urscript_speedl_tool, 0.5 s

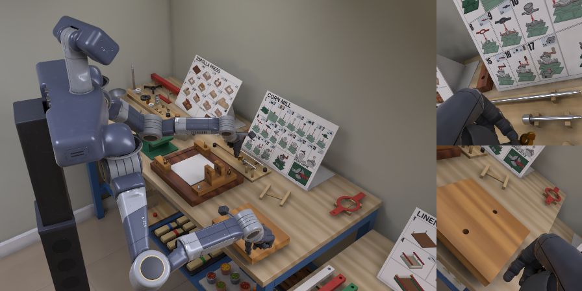R 122 1061 1019, -13 99 5, 63 5 78, 6, tips 15 32 124, 15 63 126, 6 43 75, -10 40 66, -22 39 60. L 95 1094 1613, 1 100 0, -33 0 -94, 0, tips 15 -41 124, 17 -54 125, 7 -44 68, -10 -40 61, -21 -40 55. Base. Camera 1172, 1 54 84, 100 -1 0

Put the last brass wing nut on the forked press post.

speedl(in_tool([0.000, 0.000, 0.000, 0.00, 0.00, 0.00]), a=5) # right
rq_move(239) # right
set_thumb([0.000, 0.000, 0.000]) # right
set_index([0.000, 0.000, 0.000]) # right
set_middle([0.000, 0.000, 0.000]) # right
set_ring([0.000, 0.000, 0.000]) # right
set_little([0.000, 0.000, 0.000]) # right
speedl(in_tool([-0.030, 0.080, -0.219, 0.00, 0.00, 0.17]), a=5) # left
rq_move(255) # left
set_thumb([0.000, 0.000, 0.000]) # left
set_index([0.000, 0.000, 0.000]) # left
set_middle([0.000, 0.000, -0.007]) # left
set_ring([0.000, -0.002, -0.003]) # left
set_little([-0.001, -0.003, -0.006]) # left
set_base([0.000, 0.000, 0.000])
